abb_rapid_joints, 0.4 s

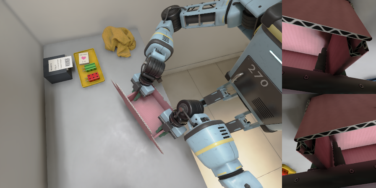R joints 74 47 -66 108 44 -70 43, 540 -211 23, 45 12 -88, -27 96 0, 18. L joints 101 8 -103 98 49 -87 111, 485 0 23, 44 13 -89, -27 96 1, 14. Torso joints 430. Base. Camera 629 43 646, -18 -38 -91, -94 34 5
T_ROB_R: MoveAbsJ [73.8,46.8,-66.5,108.3,43.9,-70.2,43.2], vmax, fine, tool0;
T_ROB_R: g_MoveTo 18.1;
T_ROB_L: MoveAbsJ [100.7,8.4,-102.7,97.6,49.0,-87.2,111.3], vmax, fine, tool0;
T_ROB_L: g_MoveTo 13.5;
Set_torso [430.2];
Set_base [0.0,0.0,0.0];

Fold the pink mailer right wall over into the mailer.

T_ROB_R: MoveAbsJ [73.0,46.3,-67.0,106.8,42.9,-68.8,42.9], vmax, fine, tool0;
T_ROB_R: g_MoveTo 12.5;
T_ROB_L: MoveAbsJ [100.6,8.1,-103.5,97.1,48.0,-87.2,111.5], vmax, fine, tool0;
T_ROB_L: g_MoveTo 21.5;
Set_torso [429.0];
Set_base [0.1,0.0,0.0];
